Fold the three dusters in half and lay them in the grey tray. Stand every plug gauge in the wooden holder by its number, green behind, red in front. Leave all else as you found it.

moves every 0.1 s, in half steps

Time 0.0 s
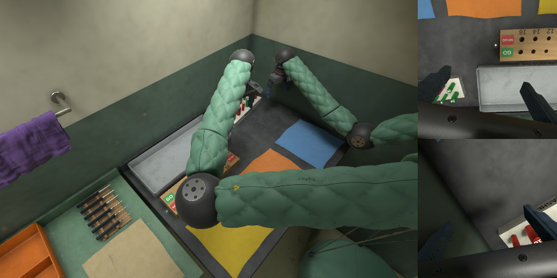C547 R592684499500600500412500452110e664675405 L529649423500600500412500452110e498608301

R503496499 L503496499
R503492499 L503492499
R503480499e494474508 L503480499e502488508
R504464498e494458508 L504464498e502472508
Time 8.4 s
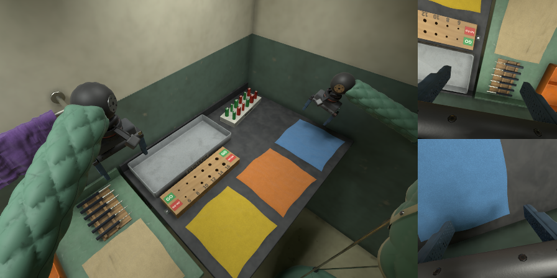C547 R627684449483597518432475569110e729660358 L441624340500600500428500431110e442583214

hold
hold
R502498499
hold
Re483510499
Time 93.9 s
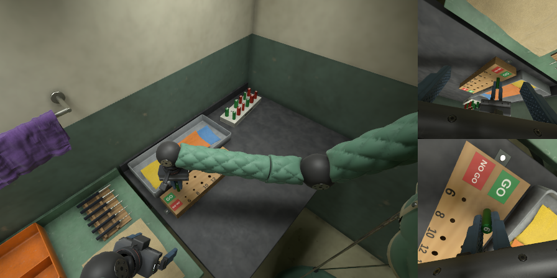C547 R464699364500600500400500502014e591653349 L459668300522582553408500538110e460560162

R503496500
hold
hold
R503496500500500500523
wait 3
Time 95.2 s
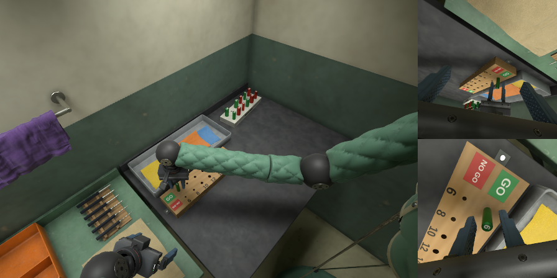C547 R464696364500600500400500502037e590653349 L459669300522582553408501538110e460560162

R502444499
R502448499
R503466500
hold
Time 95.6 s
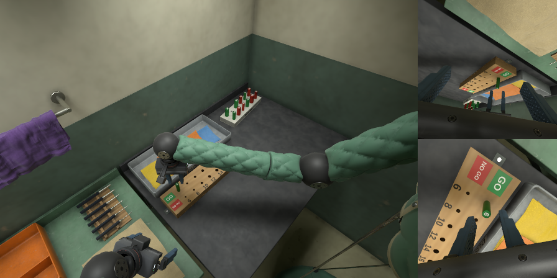C547 R464688364500600500400500502037e589652349 L459668300522582553408500538110e460560162

hold
hold
R524492534
R549488569e525502544
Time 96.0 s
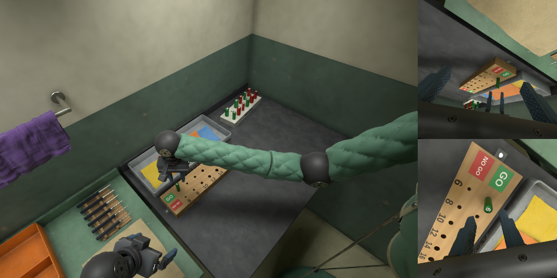C547 R465688366500600500400500502037e590653350 L459669300522582553408501538110e460560162

R563488591
R560488588
R556488584
R556488584
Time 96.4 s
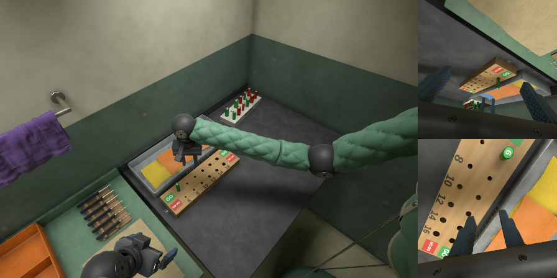C547 R479686387500600499400500502037e600655360 L459668300522582553408500538110e460560162

R558490585
R556490584e530496550
R556492584e530494550
R558492585e531492548
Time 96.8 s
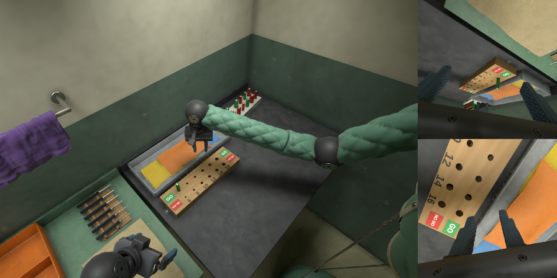C547 R490685404500600499400500502037e609656370 L459669300522582553408501538110e460560162

R556494584
R555494582
R554494578
R556496581
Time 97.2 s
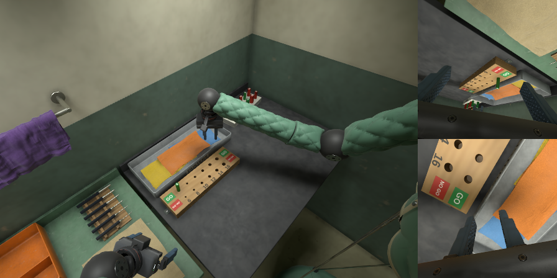C547 R501684420500600499400500502037e617655378 L459668300522582553408500538110e460560162

R552496579
R551496577
R555496582e527484543
R556500581e528484545
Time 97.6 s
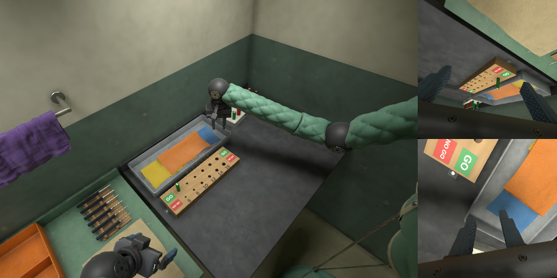C547 R511684437500600500400500502037e624653385 L459669300522582553408500538110e460560162

R560500588e528482545
R563500591e525480542
R561498592e525476542
R564500595
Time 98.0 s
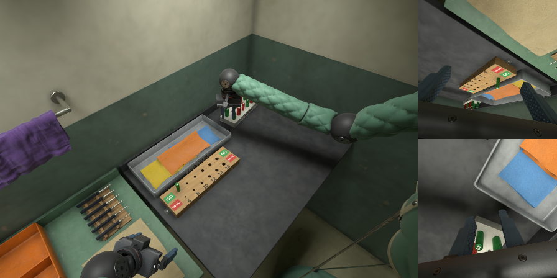C547 R523684456500600499400500502037e632650394 L459668300522582553408500538110e460560161

R565502597
R564504593
R561504590
R558506585
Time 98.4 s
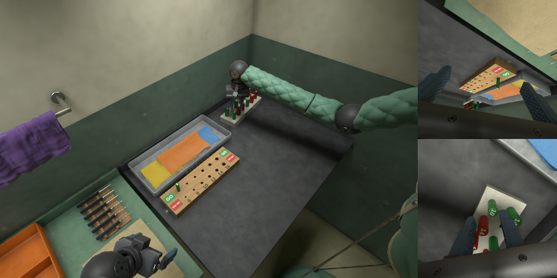C547 R536686475500600499400500502037e638646402 L459668300522582553408500538110e460560161

R554506578
R546506569
R540508558
R531510545
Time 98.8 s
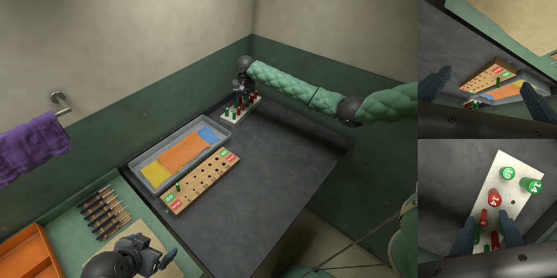C547 R544688488500600499400500502037e641642407 L459668300522582553408500538110e460560161

R522510529
R514512517
R508522506
R504532502
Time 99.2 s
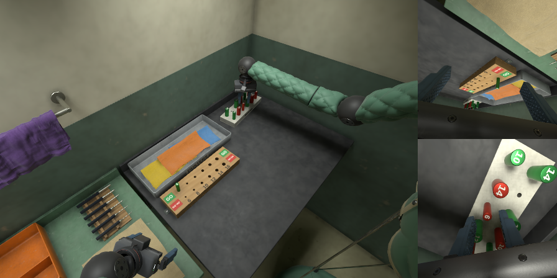C547 R546692492500600499400500502037e642641408 L459668300522582553408500538110e460560161

R503542500
R503544500
R503532497
hold
